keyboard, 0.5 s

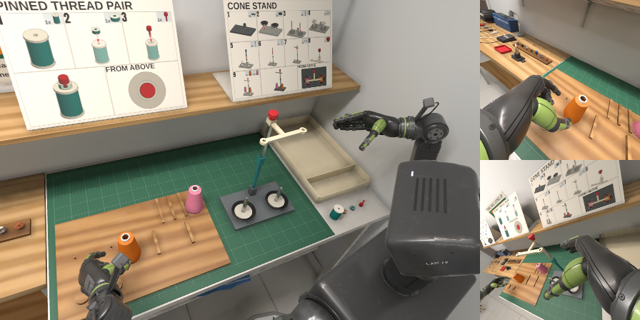R 395 498 655, -83 42 -38, -42 0 91, 96, tips 15 -12 123, 21 106 124, 4 106 125, -13 107 122, -28 104 102. L -228 757 351, 19 68 71, 97 -1 -25, 37, tips 15 -11 125, 15 -83 125, 7 -44 74, -10 -40 66, -21 -39 60. Base. Camera 1681, 10 70 71, 99 -14 0

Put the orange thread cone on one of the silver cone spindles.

L> a5 f10 w2 i1 q2
